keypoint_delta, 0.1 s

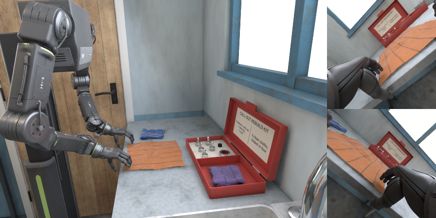R -205 499 836, 37 93 4, 92 -37 9, 55, tips 13 6 105, 18 73 105, 3 74 105, -11 73 103, -23 75 92. L -224 500 1055, 37 93 3, -92 37 -9, 55, tips 12 -5 105, 18 -73 105, 3 -73 105, -11 -74 102, -23 -75 92. Base. Camera 514, -1 28 96, 100 5 0

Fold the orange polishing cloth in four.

R498508500496502499504499500t500500500i500500500m500500500r500499500l500501500 L499507500497501500505497501t500500500i500500500m500500500r500500500l500500500 B500500500
